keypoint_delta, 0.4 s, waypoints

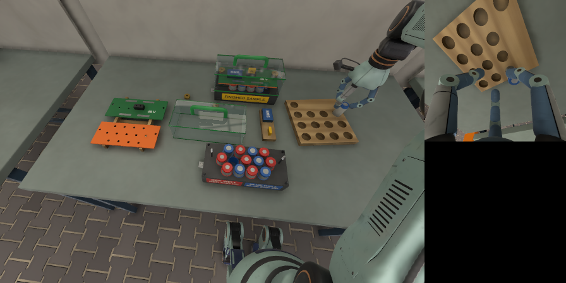R 468 446 428, 0 100 -1, 86 1 52, 45, tips 0 -30 147, 26 15 147, -26 15 146. Base. Camera 1417, 0 86 51, 100 0 0

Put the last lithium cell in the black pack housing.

R548521527496501499503501505t500500500i500500500m499501500 B500500500
